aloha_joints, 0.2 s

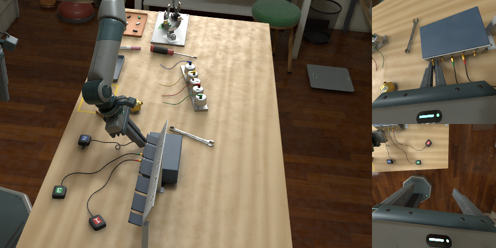R joints 122 55 -94 124 -63 98 -110, 445 -273 390, 0 0 -100, 0 -100 0, 128. L joints 91 18 -124 98 -125 74 -77, 680 143 34, 45 29 -84, 19 -96 -22, 7. Torso joints 734. Camera 1086 -1056 1136, -17 76 -63, 96 27 8
[1.593, 0.309, -2.157, 1.719, -2.180, 1.289, -1.350, 0.06, 2.129, 0.967, -1.646, 2.171, -1.092, 1.707, -1.917, 1.00, 0.734]

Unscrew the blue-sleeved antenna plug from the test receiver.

[1.524, 0.564, -2.059, 1.854, -2.407, 0.984, -1.211, 0.00, 2.128, 0.968, -1.647, 2.168, -1.094, 1.708, -1.921, 1.00, 0.733]
